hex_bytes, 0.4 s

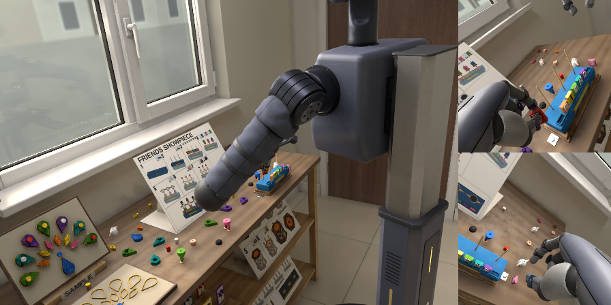R 215 499 1444, 0 100 0, -79 0 61, 0, tips 16 45 122, 21 76 125, 6 36 72, -9 33 68, -20 34 62. L 76 586 1266, 6 96 27, 34 23 -91, 0, tips 18 -53 119, 21 -69 126, 5 -36 72, -9 -33 68, -19 -33 63. Base. Camera 1443, -4 36 93, 99 10 0

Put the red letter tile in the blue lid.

800800800800800800FFF80080080080080080080080080080080080080080080092074F8968E17501FDFFF800800800800800800800800800800800800800800800800800800
